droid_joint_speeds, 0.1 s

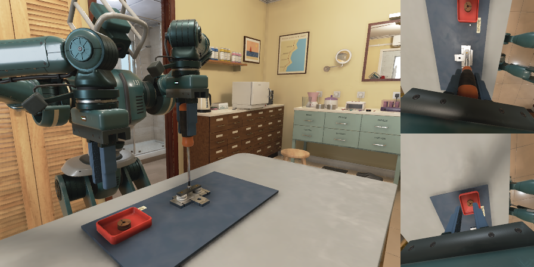R joints 107 45 -100 85 -78 93 -53, 518 -263 124, 0 0 -100, -100 -2 0, 26. L joints 120 -6 -115 57 -50 86 132, 509 -55 182, 1 0 -100, -98 21 -1, 29. Torso joints 332. Base. Camera 905 -434 279, -67 72 -19, 73 68 0

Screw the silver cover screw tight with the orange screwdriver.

[0.00, 0.00, 0.00, 0.00, 0.00, 0.00, 0.00, 0.76, -0.14, 0.11, 0.31, 0.09, -0.32, 0.11, -2.11, 1.00, 0.000, 0.000, 0.000, 0.00]
